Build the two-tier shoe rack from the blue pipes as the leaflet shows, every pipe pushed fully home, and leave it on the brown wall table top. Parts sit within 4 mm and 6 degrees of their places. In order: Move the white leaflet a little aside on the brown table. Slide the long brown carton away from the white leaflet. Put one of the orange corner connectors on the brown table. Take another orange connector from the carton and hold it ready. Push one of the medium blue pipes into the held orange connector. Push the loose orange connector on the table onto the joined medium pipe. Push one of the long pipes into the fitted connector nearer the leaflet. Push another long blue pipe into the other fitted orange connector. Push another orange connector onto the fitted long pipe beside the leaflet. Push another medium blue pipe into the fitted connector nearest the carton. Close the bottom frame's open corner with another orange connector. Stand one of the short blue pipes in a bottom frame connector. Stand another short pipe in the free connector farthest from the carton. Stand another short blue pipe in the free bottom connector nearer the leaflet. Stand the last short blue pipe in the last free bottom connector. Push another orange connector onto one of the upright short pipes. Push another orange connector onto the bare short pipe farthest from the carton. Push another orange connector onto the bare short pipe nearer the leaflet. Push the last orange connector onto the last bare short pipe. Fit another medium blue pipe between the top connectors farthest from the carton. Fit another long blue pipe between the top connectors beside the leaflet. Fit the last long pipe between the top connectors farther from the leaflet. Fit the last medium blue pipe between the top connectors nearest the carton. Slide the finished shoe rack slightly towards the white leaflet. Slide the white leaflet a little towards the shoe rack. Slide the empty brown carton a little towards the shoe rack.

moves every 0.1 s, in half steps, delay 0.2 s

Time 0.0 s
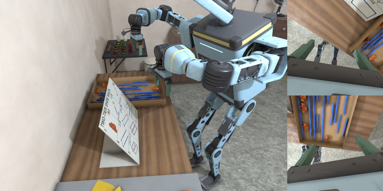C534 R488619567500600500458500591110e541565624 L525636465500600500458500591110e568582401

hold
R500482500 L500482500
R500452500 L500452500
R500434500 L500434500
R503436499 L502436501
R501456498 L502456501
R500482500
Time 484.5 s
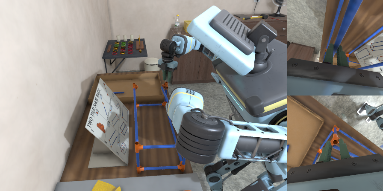C534 R535642502500600500577500436022e598600545 L537652428494586550401500487011e532582327

R501522498
R501524498
R500520500
R500512500
hold
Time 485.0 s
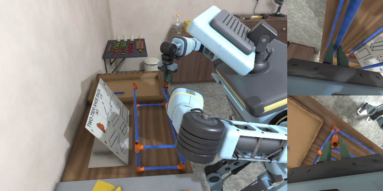C534 R535646502500600500576500435022e599601545 L537652428494586550401500487011e532582327

hold
R502500501500502500478
hold
R500500500
hold
hold
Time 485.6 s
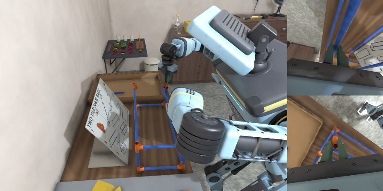C534 R535647502500600500576500435015e599601545 L537652428494586550401500487011e532582327

hold
R499500504498500499500
R499500508496500500500 L501500498
R500500511494500500500 L501500496
R500500511494500500500 L500498496
R499500513494500500500 L500498496
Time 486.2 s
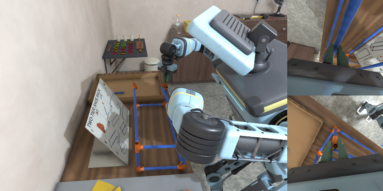C534 R535647504500600497576498435015e600601546 L537653427494586550401500487011e533582327

R499500514492498499500 L502500494500502500500
L511500498502508501500
L519498501502512501500
R500500500 L513496501
hold
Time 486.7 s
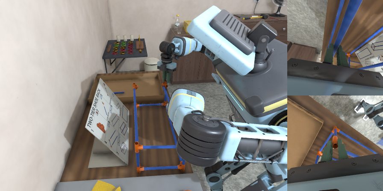C534 R535647506501600492576495435015e603602546 L539652427496586551400500492011e533582325

L500500500
hold
R500500500500502500500
R501500498500512500500
R501500498500522500500 L498500499
R501500498500526500500
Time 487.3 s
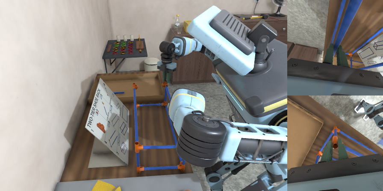C534 R535647506500600492573495432015e603602546 L539652427496586551400500493011e533582325

R500500496500528500500
R500500496501528498500 L498500499
R501500498501526498500 L498500499500498500500
R501500496502516501500
R500500494504504501500
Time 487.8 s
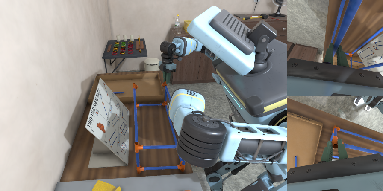C534 R535647505499600493556495417015e603602546 L539652427496586551400500492011e533582325

R501500492
R500500494503500499500
L502500501500502500500
R501500498502500501500
L502500501
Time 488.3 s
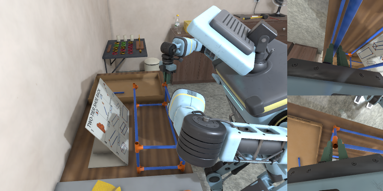C534 R535647504499600496552497415015e602602546 L539652427496586551400500492011e533582325

R500500500500498500500 L502500501500502500500
R500500500500488500500 L502500501
R498500499502478501500
R499500497502474501500 L502500501
R501500498502474501500 L502500501500502500500
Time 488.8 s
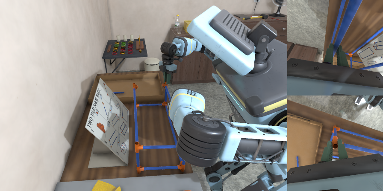C534 R535647503499600497559498420015e601602546 L539652427496586551400500493011e533582325

R500500500502474501500
R500500500500478500500
R500500500500488500500
hold
L501500498
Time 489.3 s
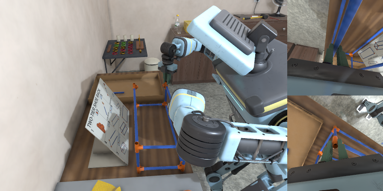C534 R535647503499600497574499433015e601601546 L540652427497586551400500494011e533582325

hold
L500500500
R501500498
R500500496
R500500496502498501500
R500500496
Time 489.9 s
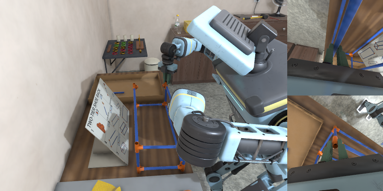C534 R535647503499600497574499433015e601601546 L540652427497586551400500494011e533582325

R501500496502500501500
R501500498
hold
hold
hold
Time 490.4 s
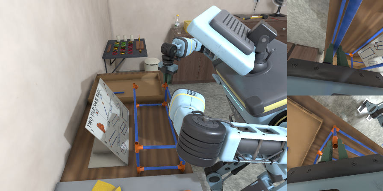C534 R535647502498600499575500434015e600601545 L540652427497586551400500494011e533582325

R501500498503500499500 L499500502
R500500496
L500500504
L500500506
L500500506
L500500504
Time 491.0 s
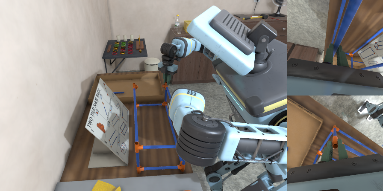C534 R535647501499600500575501434015e599601545 L540652427497586551400500494011e532582326

hold
L499500502
hold
R501500498
hold
hold
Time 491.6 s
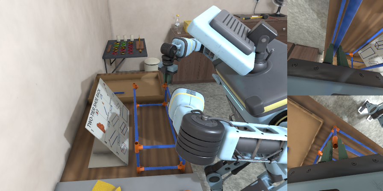C534 R535647502499600500575501434015e599601545 L539652428497586551400500494011e532583327

R499498497 L502500501
R495496496500500500510 L503500499500500500511
R495496496500500500508
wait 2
R500498500 L500496500
R500484500 L500482500
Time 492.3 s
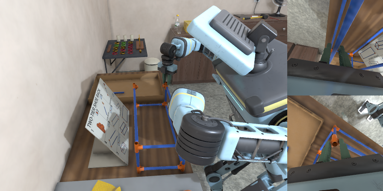C534 R535646501499600500575501434023e598601545 L540652428497586551400500494022e532583327

R500466500 L500468500
R503456499 L500464500
R502454501 L499468502
R502458501 L499482504
R504464501
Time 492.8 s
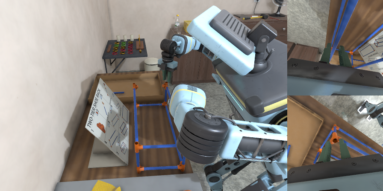C534 R535639501499600500575501434023e597599545 L540646428497586551400500494022e533579326

R501478503 L500500500
R500492500
hold
hold
hold
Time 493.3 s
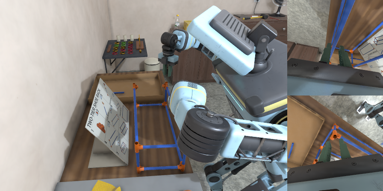C534 R535632501499600500575501433023e596598545 L540644428497586551400500494022e534579326

B500499500
B501496500
B502494500
B502492500
B502489500
B503487500
B504485500
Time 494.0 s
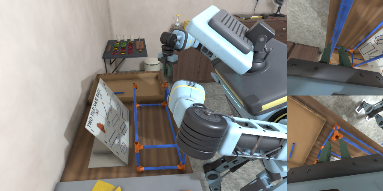C534 R534632504499600500575501434023e596598549 L539644431497586551400500494022e533579329

B505482499
B505480499
B505479500
B505477500
B506474500
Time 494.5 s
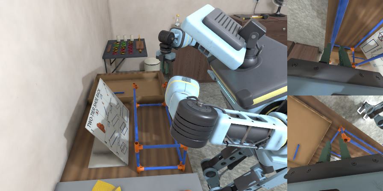C534 R532632514499600500575501433023e593598559 L536644441497586551400500494022e530579339

B507472500
B508471499
B508470499
B508468500
B508467500
